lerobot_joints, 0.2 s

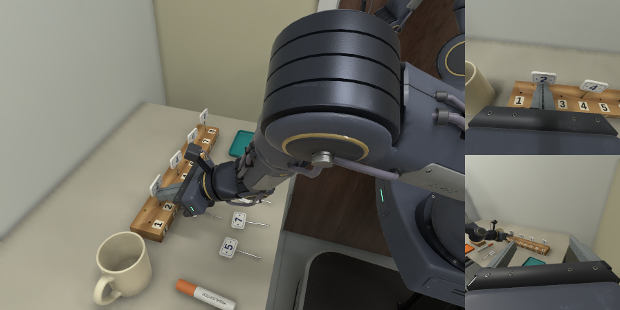R joints 30 13 -18 136 93 71 16, 409 -265 281, 82 55 -15, 55 -83 1, 110. L joints 15 60 14 107 15 -52 141, 616 193 71, 86 6 -51, 7 -100 1, 1. Torso joints 541. Camera 349 544 553, 23 -72 -66, -94 -34 3
{"right_j1.pos": 30.1, "right_j2.pos": 12.9, "right_j3.pos": -18.0, "right_j4.pos": 135.6, "right_j5.pos": 92.6, "right_j6.pos": 70.5, "right_j7.pos": 16.0, "right_grip.pos": 100, "left_j1.pos": 15.3, "left_j2.pos": 59.8, "left_j3.pos": 14.1, "left_j4.pos": 107.5, "left_j5.pos": 14.6, "left_j6.pos": -51.7, "left_j7.pos": 140.8, "left_grip.pos": 1, "t1.pos": 541.0}

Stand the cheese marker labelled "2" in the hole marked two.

{"right_j1.pos": 30.1, "right_j2.pos": 12.9, "right_j3.pos": -18.0, "right_j4.pos": 135.6, "right_j5.pos": 92.6, "right_j6.pos": 70.5, "right_j7.pos": 16.0, "right_grip.pos": 100, "left_j1.pos": 15.6, "left_j2.pos": 60.7, "left_j3.pos": 14.1, "left_j4.pos": 107.1, "left_j5.pos": 13.9, "left_j6.pos": -52.2, "left_j7.pos": 141.0, "left_grip.pos": 0, "t1.pos": 541.0}
